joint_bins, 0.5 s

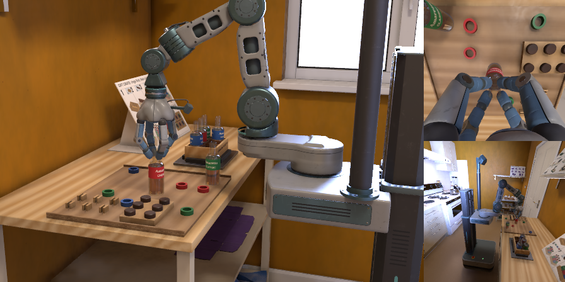R joints 1 -11 1 128 0 52 -36, 509 51 935, 1 0 -100, 69 72 1, 20, tips 0 -19 158, 20 0 158, 0 20 158, -19 0 158. Torso joints 571. Base. Camera -69 1365 1331, 29 -93 -25, -95 -30 1

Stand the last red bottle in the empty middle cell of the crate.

134 129 115 121 128 148 121 3 128 134 125 120 128 124 128 120 125 135 128 124 128 128 128 128
